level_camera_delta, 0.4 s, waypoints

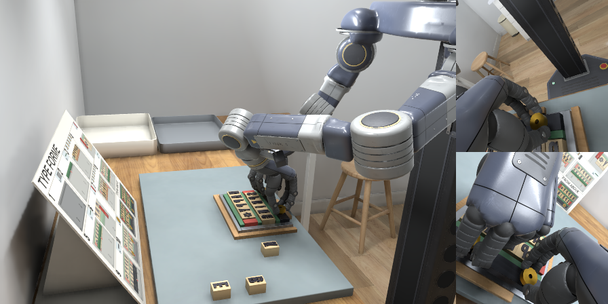R 113 456 966, -6 100 -2, -96 -6 -26, 16, tips 9 31 124, 25 60 125, 6 64 126, -10 42 56, -22 42 51. L 133 456 874, 2 100 2, -82 2 -57, 15, tips 24 -31 124, 25 -65 126, 5 -57 124, -10 -42 57, -22 -42 51. Base. Camera 518, 1 35 94, 100 -3 0

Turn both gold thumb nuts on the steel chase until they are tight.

R499494503500465501510t500496500i500505500m500504499r500499501l500499501 L502490499500500500511t498506500i500496500m500492500r500501502l500501502 B500500500
